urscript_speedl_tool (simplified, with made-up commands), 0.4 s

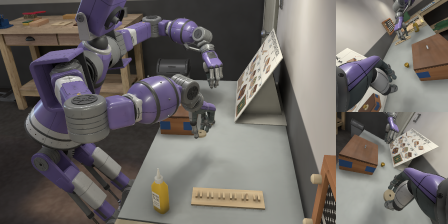R 76 549 912, 0 100 0, 63 -1 78, 32, tips 15 21 125, 24 68 125, 6 68 125, -10 41 61. L 156 534 1266, 5 99 -16, -30 17 94, 14, tips 15 -32 125, 24 -61 125, 7 -61 125, -10 -40 66. Base. Camera 1507, -3 46 89, 100 6 0

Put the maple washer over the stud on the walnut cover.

right: speedl(in_tool([0.134, 0.101, -0.078, 0.00, -0.01, -0.18]), a=5)
right: rq_move(210)
right: set_thumb([0.000, 0.000, 0.000])
right: set_index([0.000, 0.000, 0.000])
right: set_middle([0.000, 0.000, 0.000])
right: set_ring([0.000, 0.000, 0.002])
left: speedl(in_tool([0.000, 0.000, 0.000, 0.00, 0.00, 0.00]), a=5)
left: rq_move(218)
left: set_thumb([0.000, 0.000, 0.000])
left: set_index([0.000, 0.000, 0.000])
left: set_middle([0.000, 0.000, 0.000])
left: set_ring([0.000, 0.000, 0.000])
set_base([0.000, 0.000, 0.000])
